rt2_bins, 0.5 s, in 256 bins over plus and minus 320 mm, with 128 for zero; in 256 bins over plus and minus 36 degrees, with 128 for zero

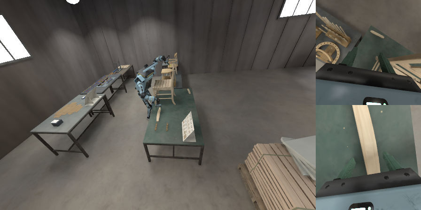R 498 -402 659, 14 -36 -92, -94 -34 -1, 81. L 392 491 1311, 44 37 -82, 64 -76 0, 63. Base. Camera 1510 -2033 2104, -44 70 -57, 88 45 -12

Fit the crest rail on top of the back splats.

0 128 124 111 127 130 128 67 128 128 128 128 128 128 109 128 128 128
